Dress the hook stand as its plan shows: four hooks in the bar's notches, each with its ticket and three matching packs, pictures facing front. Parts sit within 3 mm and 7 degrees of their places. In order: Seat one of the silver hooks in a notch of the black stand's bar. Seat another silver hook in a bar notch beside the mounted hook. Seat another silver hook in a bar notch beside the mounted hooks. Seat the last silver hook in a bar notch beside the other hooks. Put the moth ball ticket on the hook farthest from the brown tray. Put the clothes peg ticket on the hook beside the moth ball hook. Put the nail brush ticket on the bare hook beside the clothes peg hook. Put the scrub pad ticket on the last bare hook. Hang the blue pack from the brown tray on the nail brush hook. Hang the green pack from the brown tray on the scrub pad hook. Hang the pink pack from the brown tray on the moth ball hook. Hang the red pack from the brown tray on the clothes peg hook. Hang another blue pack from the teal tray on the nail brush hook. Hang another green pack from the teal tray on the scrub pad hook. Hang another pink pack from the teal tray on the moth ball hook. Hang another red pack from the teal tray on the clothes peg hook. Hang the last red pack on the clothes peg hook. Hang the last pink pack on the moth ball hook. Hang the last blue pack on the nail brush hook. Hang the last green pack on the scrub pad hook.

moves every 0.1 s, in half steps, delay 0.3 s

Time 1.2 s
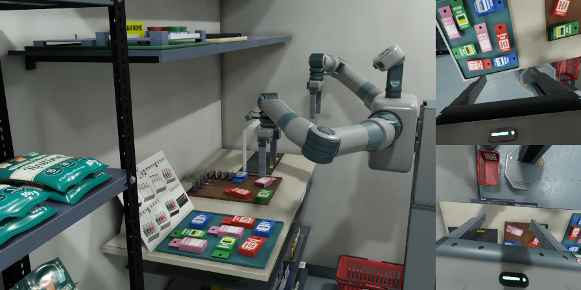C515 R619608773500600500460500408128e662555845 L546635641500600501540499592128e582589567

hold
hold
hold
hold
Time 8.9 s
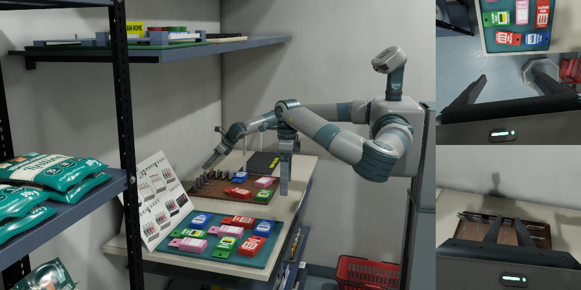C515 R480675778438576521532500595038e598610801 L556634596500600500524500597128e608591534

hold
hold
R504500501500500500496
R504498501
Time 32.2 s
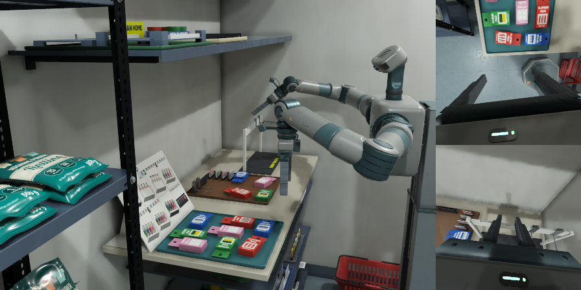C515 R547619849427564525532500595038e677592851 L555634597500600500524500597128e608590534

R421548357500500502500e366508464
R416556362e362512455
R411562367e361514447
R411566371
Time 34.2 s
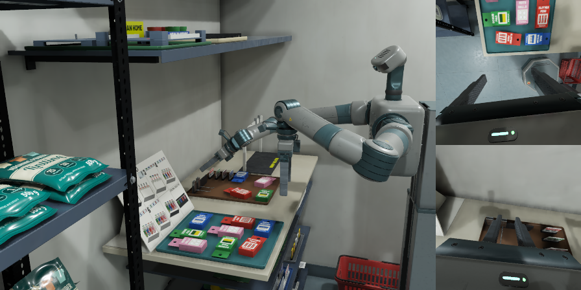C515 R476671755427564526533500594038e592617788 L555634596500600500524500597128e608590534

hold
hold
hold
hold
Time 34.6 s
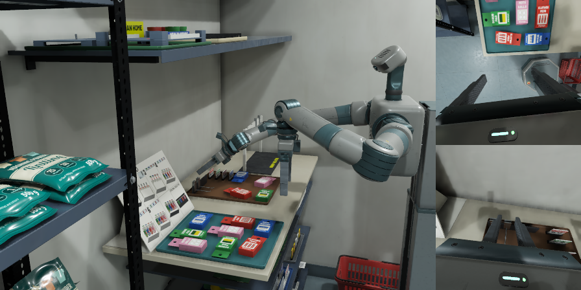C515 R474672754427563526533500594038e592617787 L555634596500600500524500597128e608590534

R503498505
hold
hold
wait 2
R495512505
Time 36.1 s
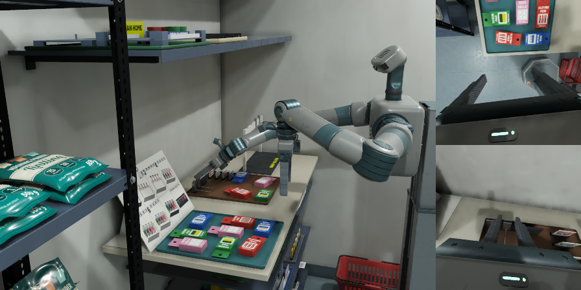C515 R470680756427563526533500594038e591621783 L555634596500600500524500597128e608590534

hold
R504498501500500500496
hold
R504498501500500500496
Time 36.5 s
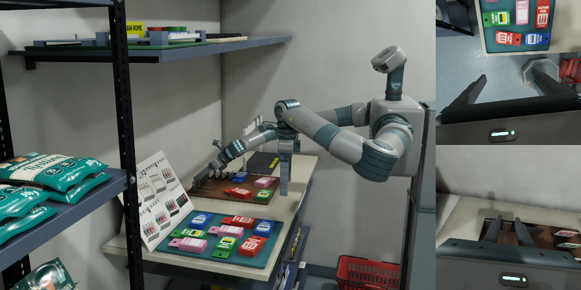C515 R470681756427563525533500594034e591621783 L555634596500600500524500597128e608590534

hold
R502496500500500500496
hold
R502496502500500502496
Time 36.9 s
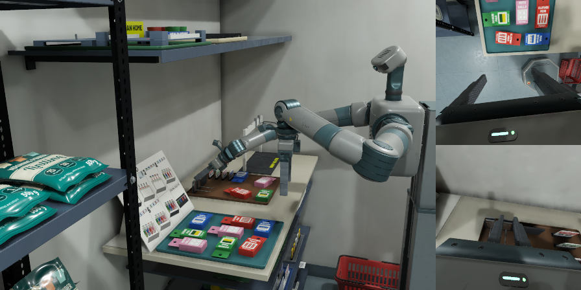C515 R470681756427563525533500594026e591621783 L555634596500600500524500597128e608590534

hold
R504498503
hold
hold
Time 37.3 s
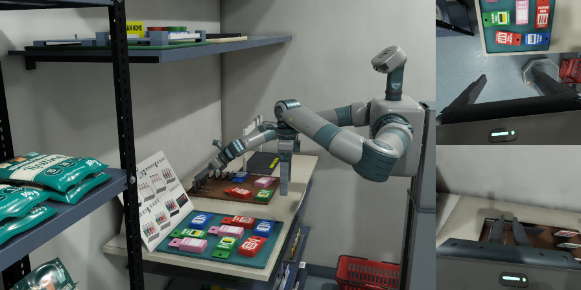C515 R470681756427564525533500594024e591621783 L555634596500600500524500597128e608590534

R502472500
R504444503
R510414512
R523402531
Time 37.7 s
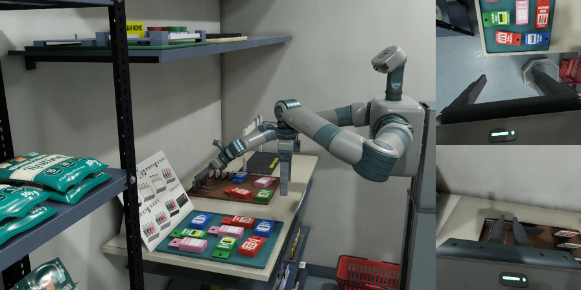C515 R470681756427563525533500595024e591621784 L555634596500600500524500597128e608590534

R542396557
R560394583
R574396604e558438613
R582400613500500498500
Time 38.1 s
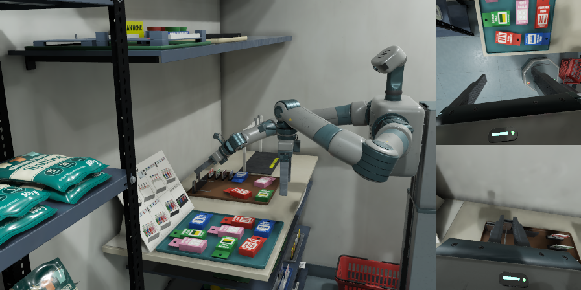C515 R471670757426563525533500595024e591616788 L555634596500600500524500597128e608590534

R585406618
R587410618
R589412621
R589414623e597454598
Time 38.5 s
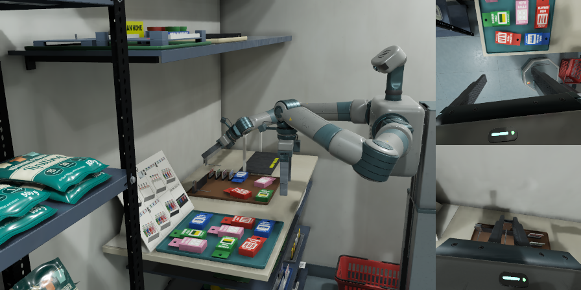C515 R483652774426563525532500595024e603604810 L555634596500600500524500597128e608590534

R590416625e603454591
R590418627e604456583
R592422626498500498500e611464578
R592424626e613466570
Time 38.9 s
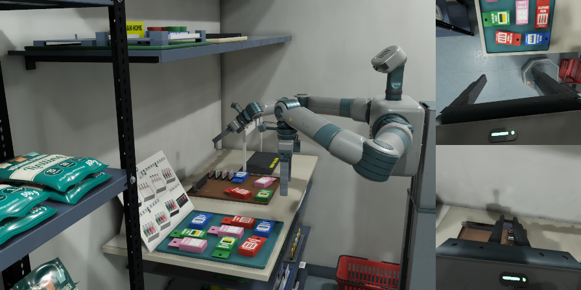C515 R496638793427563525532500595024e619597826 L555634596500600500524500597128e608590533

R592426626
R592430627
R593436630
R597446633
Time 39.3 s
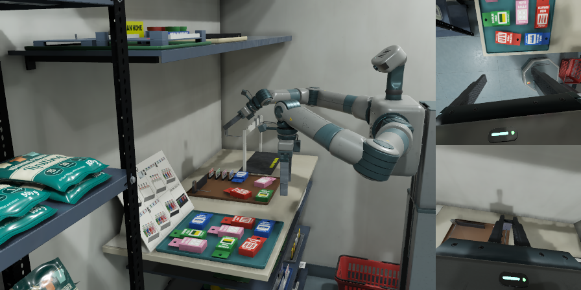C515 R511626813427564525532500595024e637591838 L556634596500600500524500597128e608590534

R598458635500498500500
R598474635e616504534
R593500630e609508527
R585524618
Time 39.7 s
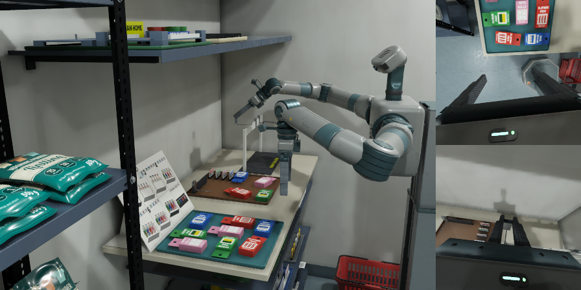C515 R524617831427564525532500595024e651589845 L556634596500600500524500597128e608590534

R568544590
R547548562
R526536534
R513520515
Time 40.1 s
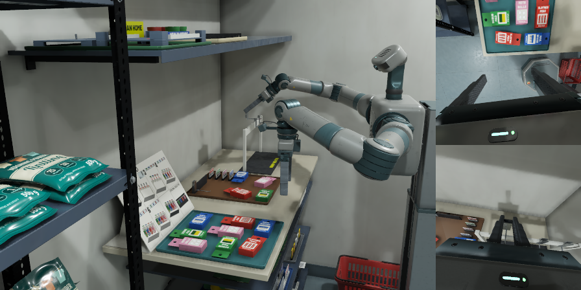C515 R539616852427564524531500595024e670591850 L556634597500600500524500597128e608590534

hold
hold
hold
hold
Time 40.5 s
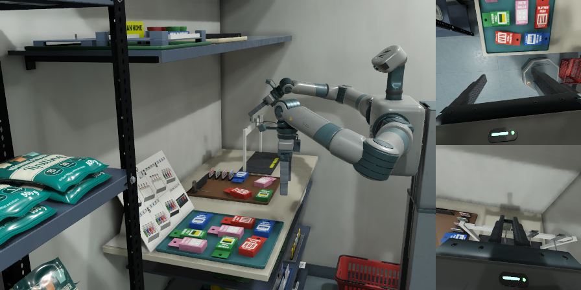C515 R544622860427564524531500595024e677593851 L556634597500600500524500597128e608590534

hold
hold
R501496496
hold
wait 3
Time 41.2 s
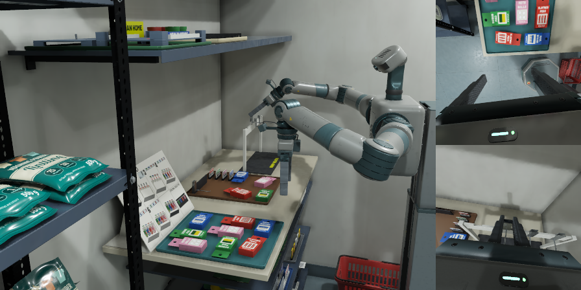C515 R545623861427564524532500595024e678593851 L556634597500600500524500597128e608590534

R502500498
R502506498
R502510498
R504512499
R504512501
R504514501
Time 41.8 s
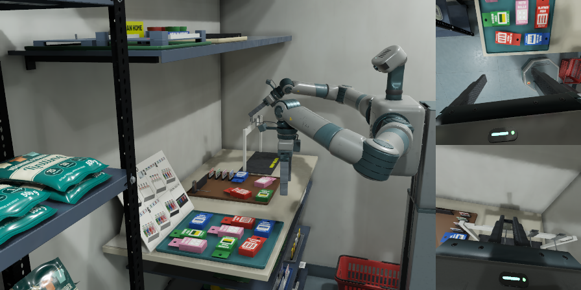C515 R544623860427564524531500595024e678593851 L556634597500600500524500597128e608590534

R502514498
R502514498
R502512498
R502512498
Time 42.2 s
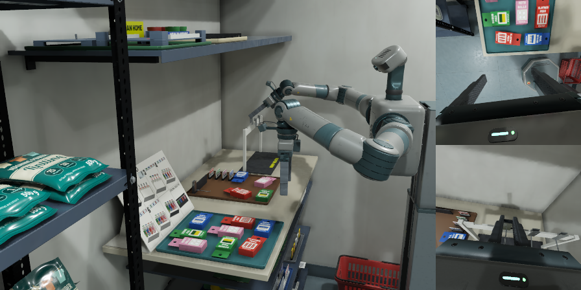C515 R545625860427564524532500595024e678594851 L556634597500600500524500597128e608590534

R502512498
R502514498
R502514498
R502514498
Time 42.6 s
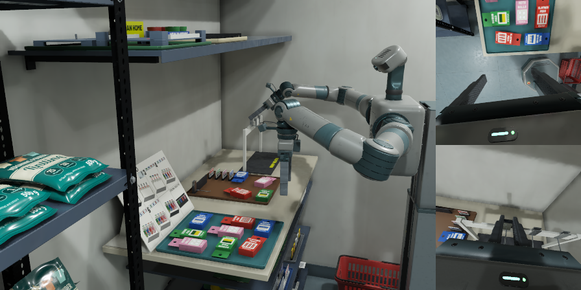C515 R545628860427564524531500595024e678595851 L556634597500600500524500597128e608590534

R502512498
R502512500
R502510500
R502508500
